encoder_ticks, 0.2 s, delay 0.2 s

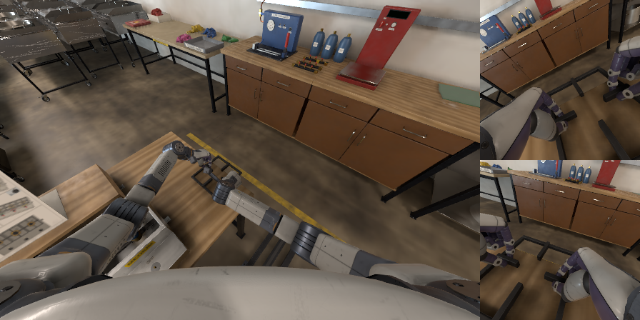R joints 24 0 -61 76 -22 -73 115, 541 70 818, 29 34 -89, 76 -65 0, 0, tips 16 36 124, 17 55 125, 7 45 63, -10 42 56, -22 42 51. L joints 35 19 -27 54 63 -58 -38, 629 172 819, -14 -17 -97, -76 64 0, 0, tips 16 -37 124, 16 -55 125, 6 -45 63, -10 -43 56, -22 -42 51. Torso joints 819. Base. Head 0 52. Camera 127 0 1524, 62 0 -79, 0 -100 0
2325,2045,1358,2908,1803,1216,3352,0,16,36,124,17,55,125,7,45,63,-10,42,56,-22,42,51,2451,2262,1737,2663,2768,1386,1615,0,16,-37,124,16,-55,125,6,-45,63,-10,-43,56,-22,-42,51,819,0,0,2048,2047,2639

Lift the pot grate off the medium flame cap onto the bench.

2323,2044,1358,2899,1800,1225,3356,0,18,60,113,22,29,112,6,45,63,-10,42,56,-22,42,51,2453,2257,1738,2648,2770,1393,1605,0,20,-64,112,21,-31,113,6,-46,63,-10,-43,56,-21,-42,51,820,0,0,2048,2047,2639
